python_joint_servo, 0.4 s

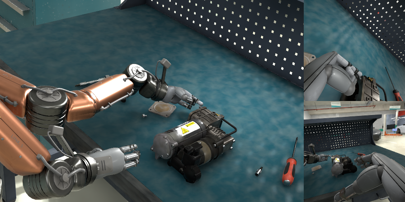R joints 2 27 -12 115 -89 -51 96, 503 -85 177, -4 86 -51, 97 15 18, 81, tips 13 -10 103, 18 89 104, 3 90 105, -11 90 102. L joints -26 106 -104 88 -23 -48 -145, 711 308 78, 91 -37 -17, -26 -85 46, 0, tips 18 -37 67, 15 -37 103, 5 -37 63, -9 -34 56. Torso joints 25. Camera 592 -946 874, -1 84 -54, 99 8 9
right.servo_j([0.038, 0.470, -0.201, 2.008, -1.554, -0.891, 1.683])
right.gripper.move(0.081)
right.move_thumb(0.013, -0.010, 0.103)
right.move_index(0.018, 0.089, 0.104)
right.move_middle(0.003, 0.090, 0.105)
right.move_ring(-0.011, 0.090, 0.102)
left.servo_j([-0.455, 1.849, -1.817, 1.540, -0.404, -0.838, -2.537])
left.gripper.move(0.000)
left.move_thumb(0.018, -0.037, 0.067)
left.move_index(0.015, -0.037, 0.103)
left.move_middle(0.005, -0.037, 0.063)
left.move_ring(-0.009, -0.034, 0.056)
torso.move(0.025)

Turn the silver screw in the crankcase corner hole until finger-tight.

right.servo_j([0.037, 0.471, -0.200, 2.007, -1.553, -0.891, 1.683])
left.servo_j([-0.491, 1.871, -1.806, 1.592, -0.388, -0.851, -2.544])
left.move_thumb(0.018, -0.038, 0.067)
